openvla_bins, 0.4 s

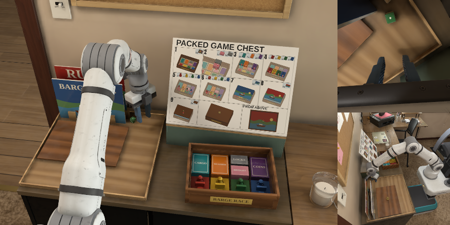R -94 15 1441, 8 81 58, 72 -45 53, 33. Base. Camera 1007, 0 -77 -64

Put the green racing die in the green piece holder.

119 117 163 127 77 107 76 128 128 128
